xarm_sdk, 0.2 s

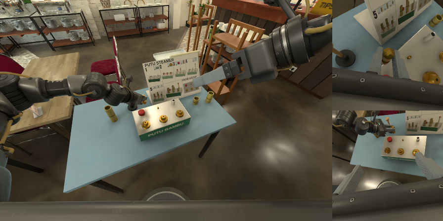R 383 -117 480, 45 58 -68, 68 -72 -16, 110. L 627 130 174, 63 -39 -67, -52 -86 0, 21. Base. Camera 128 0 646, 65 0 -76, -1 -100 0
right.set_servo_cartesian([383.2, -117.1, 480.4, -166.9, -45.4, 34.2])
right.set_gripper_position(850)
left.set_servo_cartesian([626.8, 129.8, 174.5, 179.7, -47.7, -31.0])
left.set_gripper_position(160)
base.move(0.0, 0.0, 0.0)

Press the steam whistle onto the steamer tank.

right.set_servo_cartesian([383.0, -117.4, 480.5, -166.9, -45.5, 34.2])
left.set_servo_cartesian([617.5, 76.3, 176.8, 179.7, -47.7, -27.8])
left.set_gripper_position(2)
